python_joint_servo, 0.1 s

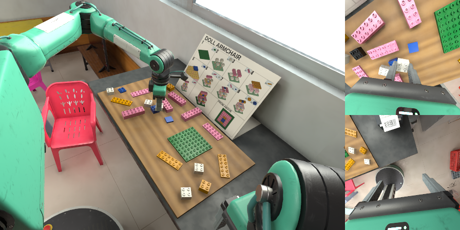R joints 114 69 -91 122 -71 103 -125, 442 -334 267, 0 0 -100, 0 -100 0, 110. L joints 95 54 -103 112 89 -81 32, 539 265 69, 0 1 -100, -44 -90 -1, 31. Torso joints 610. Base. Camera 288 -346 642, 34 64 -69, 92 -39 8
right.servo_j([1.983, 1.206, -1.582, 2.129, -1.243, 1.806, -2.180])
right.gripper.move(0.110)
left.servo_j([1.660, 0.938, -1.793, 1.949, 1.554, -1.416, 0.554])
left.gripper.move(0.031)
torso.move(0.610)
base.move(0.000, 0.000, 0.000)

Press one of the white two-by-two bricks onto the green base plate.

right.servo_j([1.985, 1.206, -1.581, 2.128, -1.241, 1.807, -2.180])
left.servo_j([1.651, 0.812, -1.780, 1.924, 1.557, -1.411, 0.812])
left.gripper.move(0.000)
